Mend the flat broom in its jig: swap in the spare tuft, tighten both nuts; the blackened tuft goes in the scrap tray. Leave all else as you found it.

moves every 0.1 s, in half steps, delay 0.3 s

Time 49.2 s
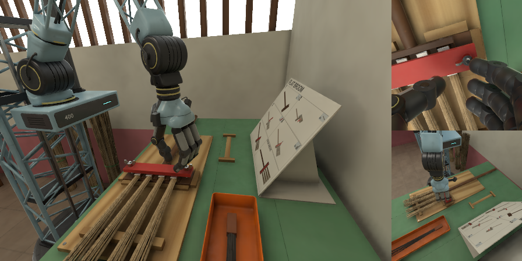C523 R483569369500600500594500467028t500473676i530525678m500525678r470525678e426412416

R517500511500406500500
R515500509500426498500
R508500505500456498500
hold
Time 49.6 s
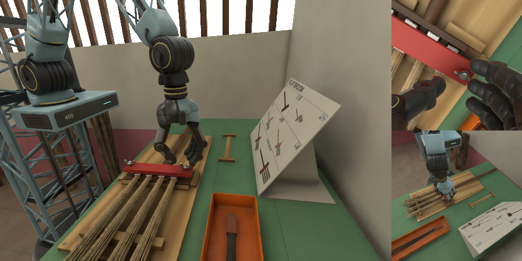C523 R488569371499600500589501545028t500473676i530525678m500525678r470525678e423412408

R500500502500498500500
hold
R500500500t500501500i500498500m500498500r500499500
R500512498502506500500t500505500i500495500m500495500r500495500
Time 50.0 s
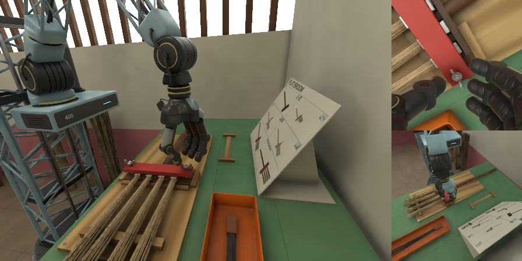C523 R489569372500600499574501567028t500473676i530525678m500525678r470525678e422412406

R500526498500514500500i500494500m500494500
R500534498500536500500t500505500i500495500m500494500r500495500
R500528500500560500500t500502499i500498499m500498499r500498499e534514521
R500518500500584500500t500507498i500496499m500496499r500496499e533510533
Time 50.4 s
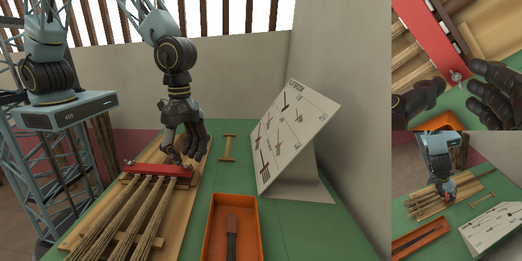C523 R489571372500600500576500565023t500475676i530522678m500522678r470523678e424414406

R502506500498600500500t500502500i500499500m500499500r500498500
R500500500498606500500t500503499i500498500m500498500r500498500
R500500500500608500500t500506498i500497499m500495499r500497499
R500500498500608500500t500507497i500496498m500495498
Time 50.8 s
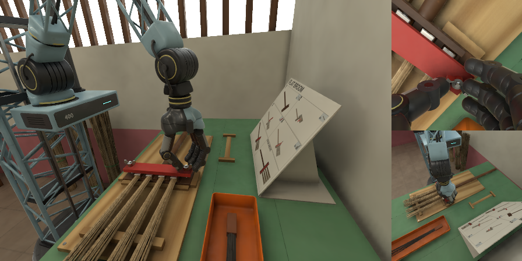C523 R489576372500600500597500523014t500480675i530517678m500518678r470518678e430416412

R500500500500608502500t500506498i500497499
R500500502498608502500t500502500i500499500m500496499
R500500500498608500500t500501500
R500500500498608500500t500499501i500501501m500497500r500501501
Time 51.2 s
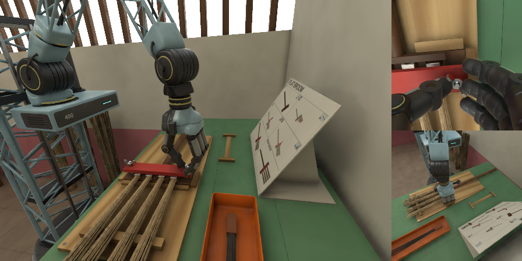C523 R489576371500600501585500447010t500483674i530514677m500516678r470516677e435417420

R500500500500606500500m500498500e526518552
R500500500500604500500t500498501i500502501m500499500r500502501
R500500500498602500500
R500502500498602502500
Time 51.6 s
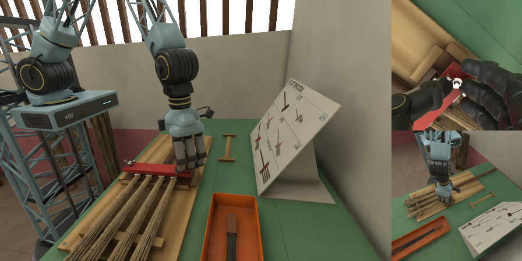C523 R489576372500600501523501403011t500482675i530514677m500516678r470516677e440420430

R502502500500604502500t500499500m500499499
R502502500500604500500r500501500
R500500500498602500500i500501500
R500500500498600500500m500499500
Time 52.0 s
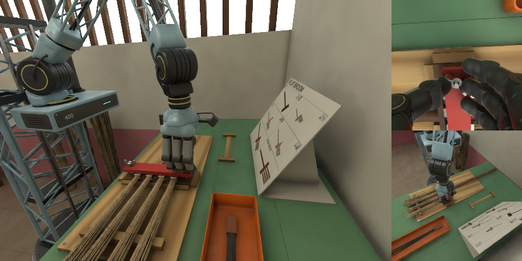C523 R489576372500600501451500413013t500480676i530516678m500517678r470517678e445424440

R502500500500596500500e526532548
R500500498500592500500t500502499m500497499
R500500500500580502500t500503499i500499500r500499500
R500500500500560502500
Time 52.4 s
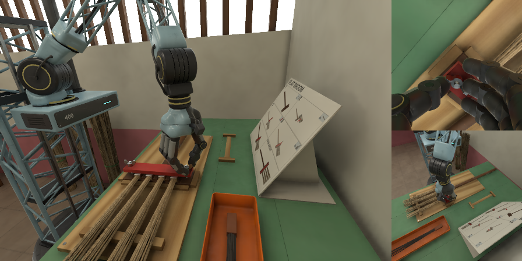C523 R489576372501600500405501468016t500479676i530516678m500518679r470518678e450430449

R500502500500548500500t500504499
R500500498498544500500
R500500500500538500500t500503499
R500500500500526500500
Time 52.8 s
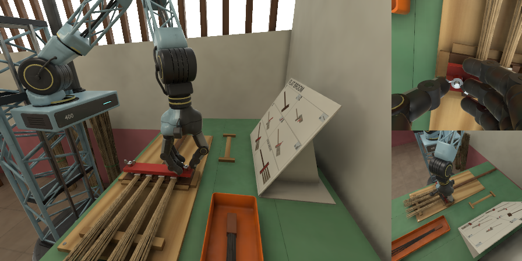C523 R489576372500600500402500518017t500479676i530516678m500519679r470517678e454435455

R498500500500518500500
R500500500500516500500t500502499
R500500500500518500500
R500500500500518500500t500503499
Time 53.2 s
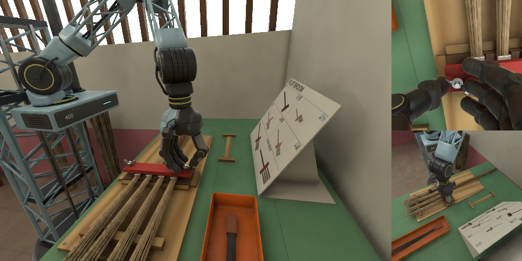C523 R489576372500600500408500539017t500479676i530516678m500520679r470517678e455436457

R500500500500518500500
R500500500500518500500t500504499
R500500500500496500500
hold
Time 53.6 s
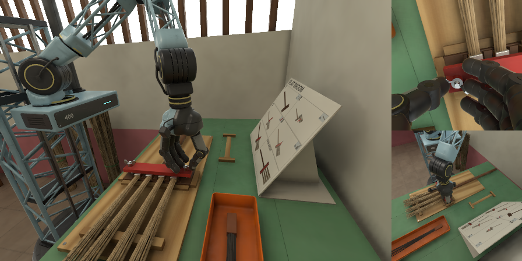C523 R489576372500600500412500547018t500479676i530516678m500520679r470517678e455437458

Rm500495499
hold
hold
R500492500500480500500t500501500m500498499
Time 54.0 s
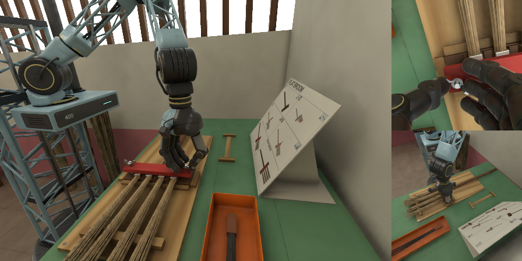C523 R489576372500600500411500545017t500479676i530516678m500519679r470517678e455437458

R500484500500456500500t500501500m500500499
R498472500502432500500t500499500i500501500m500501500r500501500
R492468501502416500500m500502500
R462472507500414500500t500495500i500506500m500504500r500505500
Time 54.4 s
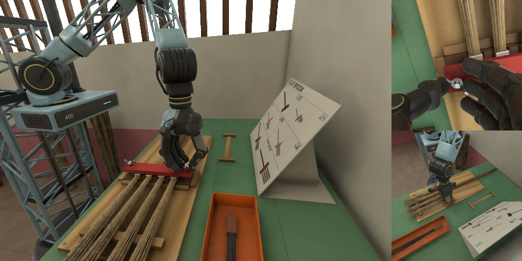C523 R489575372500600499407500537017t500479676i530516678m500519679r470517678e454435457

R427480514500424500500t500493500i500509500m500506500r500507500e440436477
R401490520502440500500t500495500e436436479
R391498521502454500500m500503500r500504500
R387502522500462500500
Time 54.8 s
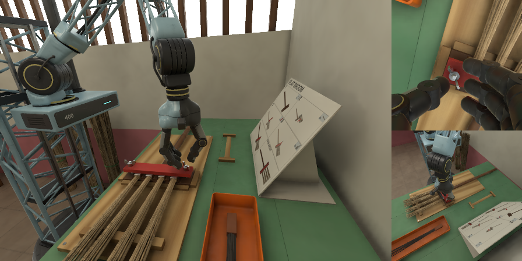C523 R484570373500600500402500480021t500477676i530519678m500521678r470520678e443423451

R389500521500464502500
R397500521500466502500
R409502518500470502500
R427502514500478502500
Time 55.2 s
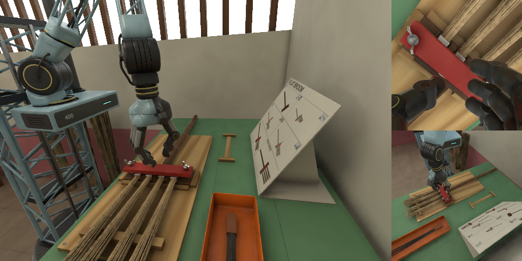C523 R462569377501600500414501449029t500473676i530525678m500525678r470525678e429410445

R449500512500484502500
R474500506
hold
hold
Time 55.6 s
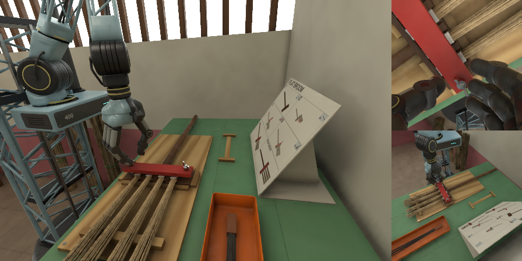C523 R444569381501600500426500433029t500473676i530525678m500525678r470525678e419404441

hold
R502514502500506500500t500503500i500498500m500498500r500499500
R502526502500514500500t500506500i500495500m500494500r500496500
R502534502500530500500
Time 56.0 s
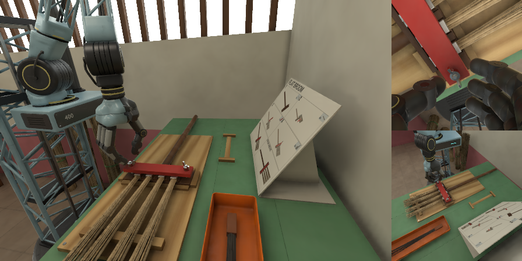C523 R442569381500600500427500431029t500473676i530525678m500525678r470525678e418404441

R502528504500548500500t500505500i500495500m500494500r500496500
R500518504500572500500i500496500r500496500
R502506502500590500500t500504499i500498500m500498499r500499500e535524539
R500500500500600500500t500508497i500498499m500496498r500498499
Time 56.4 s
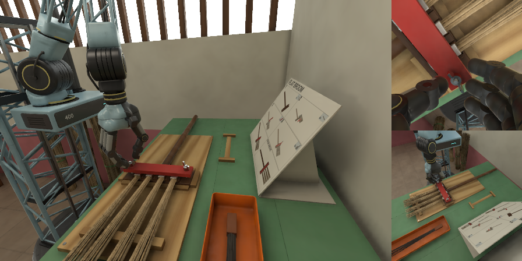C523 R443575382500600500418500443019t500478676i530521678m500520678r470522678e425408440

R500502500500602500500t500507497
R500500500500600500500
R500500500498598500500
R500500500498590500500t500507498i500499500r500499500e532532547
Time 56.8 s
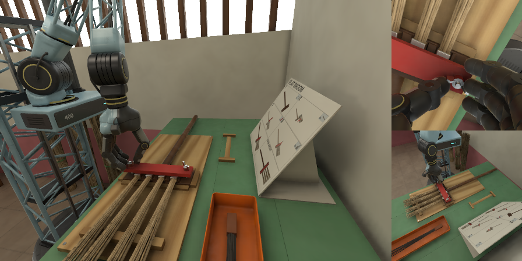C523 R443576382500600500400500504017t500480676i530518678m500520678r470519677e432413449

R500500500500580500500t500507497i500498499m500494498
R500500500500566500500t500508497m500493498
R500500502500554500500t500507497
R500500502500548500500r500499500
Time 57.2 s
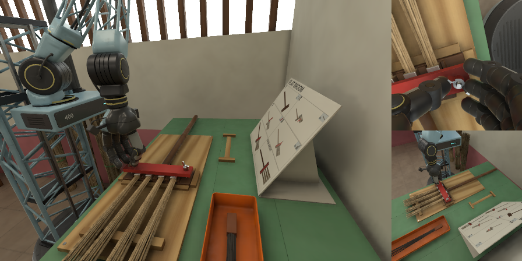C523 R443576382500600500424500565017t500480676i530517677m500521678r470518677e439419457

R500500502500546500500
R502500502500536500500
R502500502500524500500
R502500502500518500500
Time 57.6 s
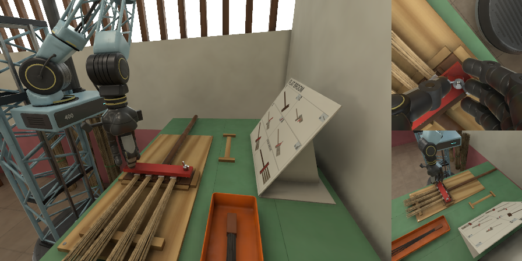C523 R443576382500600500454500589017t500480675i530515676m500521678r470517677e442423461

R502500502500518500500
R502500502500518500500
R502500502500518498500e505510514
R502500504500518498500
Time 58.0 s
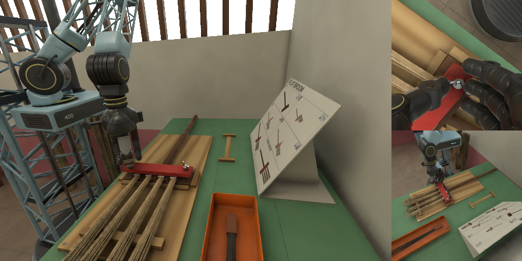C523 R443576382500600500469500595018t500480675i530515676m500521678r470517677e443424463

R502500504500518500500
R502500502500518500500t500509497
R504500502500518500500
R500500500500494500500
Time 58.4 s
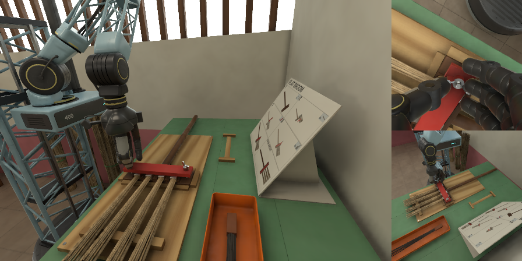C523 R443576382500600500480500598018t500480676i530515676m500521678r470517677e444426465

hold
hold
Rm500492497
hold
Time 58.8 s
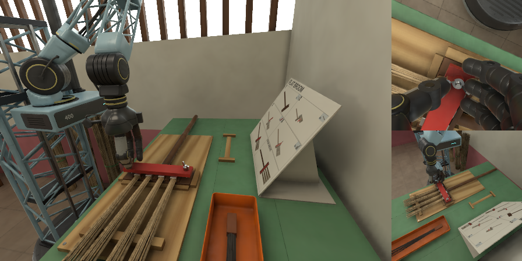C523 R443576382500600500481500598017t500480675i530515676m500520678r470517677e444426465

R500494502500488500500t500504499m500496499
R500484502500462500500t500500501m500500501
R502470500500434498500t500499500i500501500m500501500r500501500
R502458498498412496500t500498500m500502500
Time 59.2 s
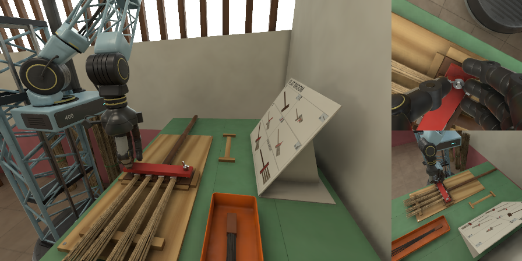C523 R443576382500600500480500598016t500481675i530515676m500520678r470517677e444426465

R509446493494410495500t500495500i500505501m500504500r500505501e422434484
R519430486487426487500t500492500i500509501m500507500r500509501e421444515
R529418482480446482500t500489500i500512501m500509500r500512501e427458540
R532416479478462478500t500488500i500513501m500510500r500512501e419456537
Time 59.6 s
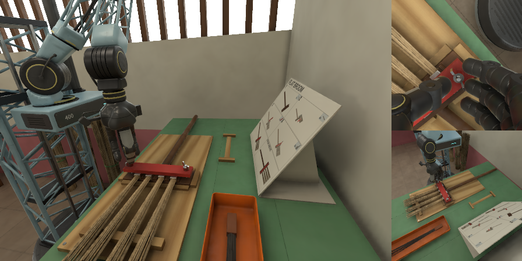C523 R443569382502600499435502576018t500480676i530516676m500521678r470517677e431414461

R534418477478470478500t500487500i500513501m500511500r500512500
R532420475476472480500t500487500i500513501m500511500r500512500
R532420477476474480500t500488500i500513500m500512500r500512500
R531428481476478482500t500488500i500512500m500512500r500512500
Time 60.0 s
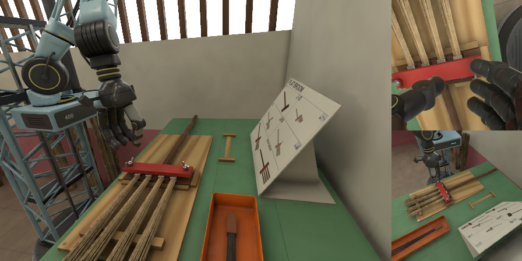C523 R449553378517598489413520545040t500468676i530530678m500532678r470530678e414404466

R527438482479480484500t500488500i500512500m500512500r500512500
R525444482481482486500t500487500i500512500m500511500r500512500e425476488
R521448486481484488500t500487500i500512500m500511500r500512500e439484493
R519454488483486489500t500488500i500511500m500511500r500511500
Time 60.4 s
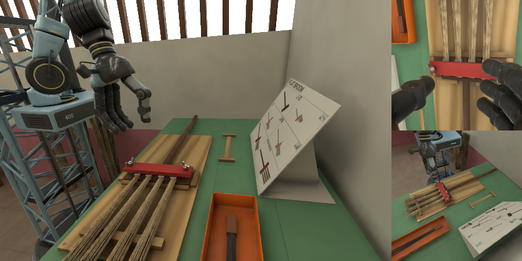C523 R456537373532592477410537524068t500455676i530545678m500546679r470545678e392394463

R511472493489492493500i500507500m500507500r500507500
hold
R502500500
hold
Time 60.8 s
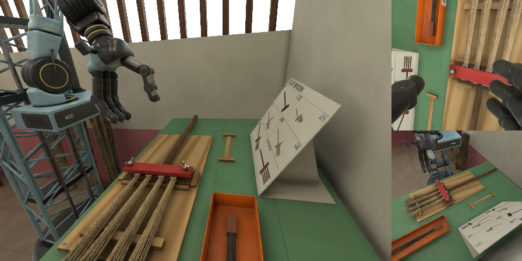C523 R460527370542586471412546509095t500440676i530559678m500559679r470559678e382391462

hold
hold
hold
hold
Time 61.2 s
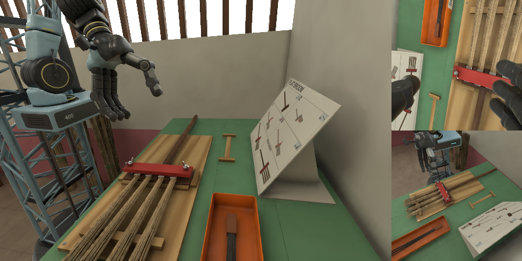C523 R460526369542585470412547508100t500438676i530560678m500561679r470561678e381391462

hold
hold
hold
hold
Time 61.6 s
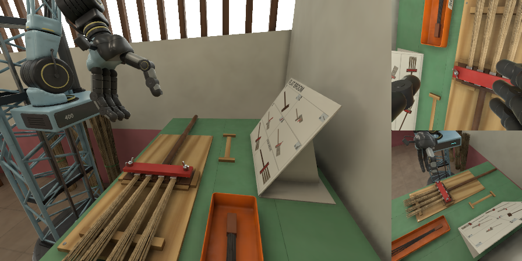C523 R460526369543585470412547508100t500438676i530560678m500561679r470561678e381391462

hold
hold
hold
hold
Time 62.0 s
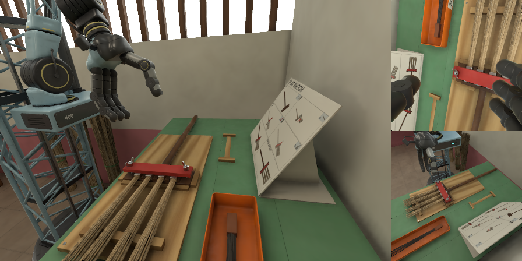C523 R460526369543585470412547508100t500438676i530560678m500561679r470561678e381391462

done
